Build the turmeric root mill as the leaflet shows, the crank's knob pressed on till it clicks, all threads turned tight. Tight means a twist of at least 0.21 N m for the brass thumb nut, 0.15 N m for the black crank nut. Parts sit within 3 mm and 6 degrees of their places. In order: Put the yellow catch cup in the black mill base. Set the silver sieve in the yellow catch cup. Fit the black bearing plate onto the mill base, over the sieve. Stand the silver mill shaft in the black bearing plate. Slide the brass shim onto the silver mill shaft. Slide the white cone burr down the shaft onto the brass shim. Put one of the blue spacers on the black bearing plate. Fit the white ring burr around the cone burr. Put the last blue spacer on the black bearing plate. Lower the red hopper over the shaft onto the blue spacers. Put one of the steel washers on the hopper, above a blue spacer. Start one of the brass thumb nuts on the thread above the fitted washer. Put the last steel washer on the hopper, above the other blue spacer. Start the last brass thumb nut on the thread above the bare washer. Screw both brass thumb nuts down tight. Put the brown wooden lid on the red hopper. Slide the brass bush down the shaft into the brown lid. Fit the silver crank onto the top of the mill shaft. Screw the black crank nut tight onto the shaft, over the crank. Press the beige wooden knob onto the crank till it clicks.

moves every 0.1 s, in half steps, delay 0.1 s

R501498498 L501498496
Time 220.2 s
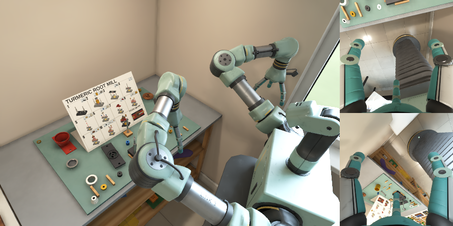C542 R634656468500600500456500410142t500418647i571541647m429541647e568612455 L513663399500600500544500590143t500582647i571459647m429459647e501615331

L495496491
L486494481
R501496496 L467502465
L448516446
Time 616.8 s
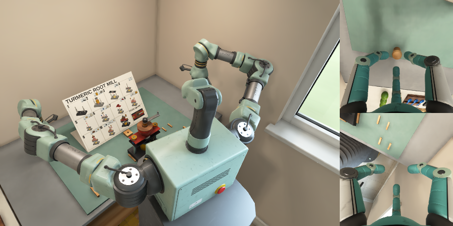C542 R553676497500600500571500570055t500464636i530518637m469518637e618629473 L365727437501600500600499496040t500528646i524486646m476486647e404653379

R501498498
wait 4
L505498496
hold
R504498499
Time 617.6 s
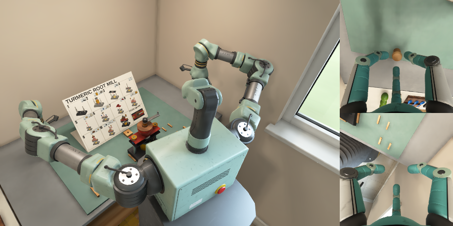C542 R553676497500600500571500570055t500464636i530518637m469518637e618629473 L365728437501600500600499496040t500528646i524486646m476486647e404653380

hold
hold
hold
L502508491t500503500i502499500m497499500
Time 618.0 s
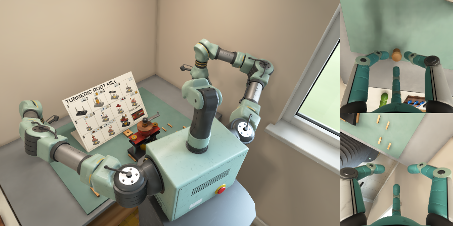C542 R553676497500600500572500570055t500464636i530518637m469518637e619629473 L365728437501600500600499496040t500528646i524486646m476486647e404653379

L499520488501500502500
L499534488i502499500
R499496496 L499538490
L500532494
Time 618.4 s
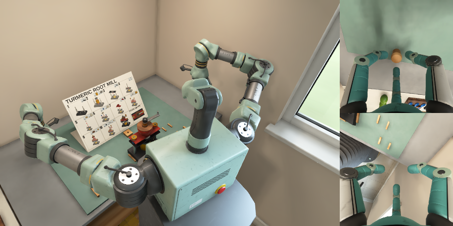C542 R553676497500600500572500570055t500464636i530518637m469518637e619629473 L365732436500600500600500496045t500531646i526485646m474485647e404655379

L503520495
R501498498 L503508497
hold
hold
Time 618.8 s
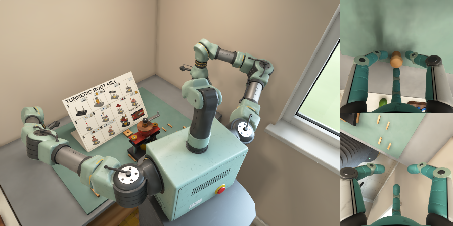C542 R553676497500600500571500570055t500464636i530518637m469518637e619629473 L365736436500600500600500496046t500531646i526485646m473485647e404658379

hold
Lt500496500i496502500m505503500
hold
Lt500496500i496502500m505503500
Lt500496500i496502500m505503500
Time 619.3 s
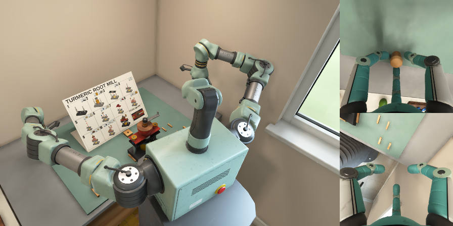C542 R553676497500600500572500570055t500464636i530518637m469518637e619629473 L365736435500600500600500496038t500527646i523486646m477487647e404658379

Lt500496500i496502500m505503500
Lt500496500i496502500m505503500
Lt500496500i496503500m505503500
Lt500496500i496503500m505503500
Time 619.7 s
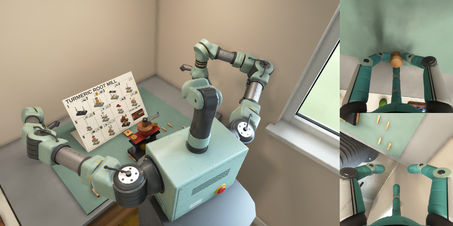C542 R553676497500600500572500570055t500464636i530518637m469518637e619629473 L365736436500600500600500496028t500523646i519489647m483490647e404658379

Lt500496500i496503500m505503499
Lt500497499i495502498m505503497
Lt500491496i488507493m512507493
Lt500486493i481511488m519511488
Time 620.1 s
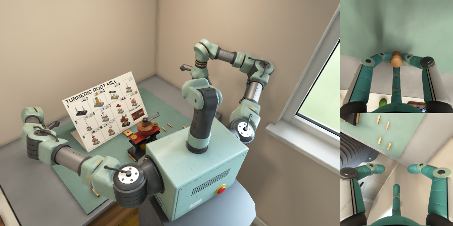C542 R553676497500600500572500570055t500464636i530518637m469518637e619629473 L365736436500600500600500496023t500521647i517490647m485492647e404658379

L503488497t500485492i481511488m520511488
L503472497
L503442497t500486493i482510490m519510489
L503412497
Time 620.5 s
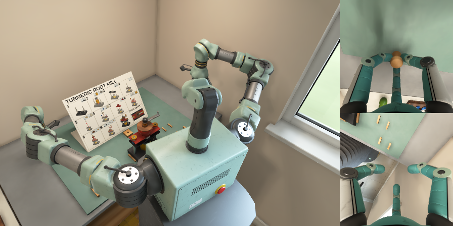C542 R553676497500600500572500570055t500464636i530518637m469518637e619629473 L365734436500600500600500496020t500519645i516491645m486493646e404657379

L512382497
L525360499
L554356506500498500500
L582366510500494500500
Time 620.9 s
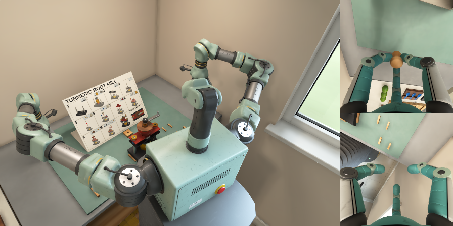C542 R553676497500600500572500570055t500464636i530518637m469518637e619629473 L367714436500600501600500496020t500519645i516491645m486493646e402645375

L614390516499490498500
L636418520499486498500
L650442522498484499500
L656456525498484501500
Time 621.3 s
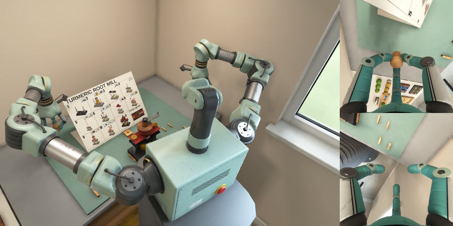C542 R553676497500600500572500570055t500464636i530518637m469518637e619629473 L387696439500600501600500502020t500519645i516491645m486493646e402631370

L659460526500486500500
L661464526499486498500
L660464524499486498500
L658464524499486498500
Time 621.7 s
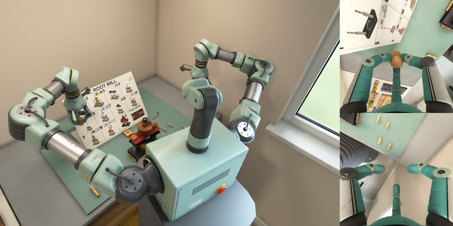C542 R553676497500600500572500570055t500464636i530518637m469518637e619629473 L414689445499600500599501511020t500519645i516491645m486493646e405625373

L658464524501486498500
L656464525501486498500
L658464524499486498500i483511490m519509489
L658464524500486500500
